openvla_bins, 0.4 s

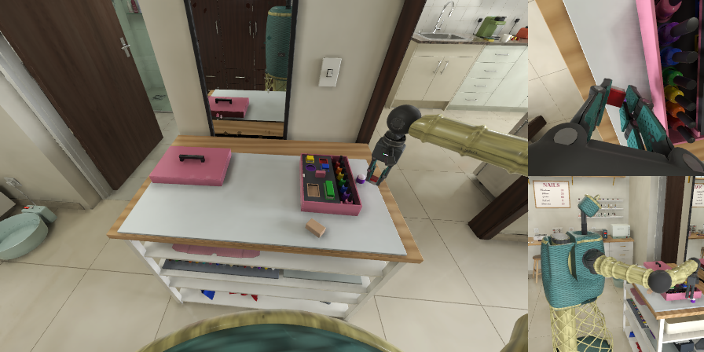R 418 1 785, 0 74 68, -78 -42 46, 25. Base. Head -7 43. Camera 618, 0 -73 -68

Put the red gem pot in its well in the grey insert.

84 80 128 128 100 101 42 128 128 128 128 128
